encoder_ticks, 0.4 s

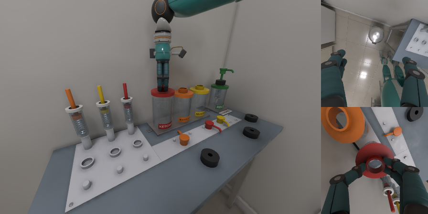R joints 97 84 -90 97 103 -78 -104, 472 -372 197, -1 0 -100, -72 70 1, 35, tips 0 -26 144, 12 26 146, -12 26 146. L joints 116 75 -86 88 -68 98 -51, 489 290 369, 0 0 -100, 0 -100 0, 126, tips 0 75 145, 12 -74 147, -12 -74 147. Torso joints 472. Base. Head -45 24. Camera 173 -65 294, 65 -64 -41, -70 -71 0
3146,2998,1023,3151,3215,1165,866,35,0,-26,144,12,26,146,-12,26,146,3373,2896,1073,3050,1275,3159,1464,126,0,75,145,12,-74,147,-12,-74,147,472,0,0,2048,1540,2320

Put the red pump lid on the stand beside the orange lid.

3120,2979,1022,3111,3216,1183,836,19,0,-1,135,12,4,139,-12,6,140,3373,2897,1073,3051,1275,3159,1464,126,0,75,145,12,-74,147,-12,-74,147,472,0,0,2048,1541,2321
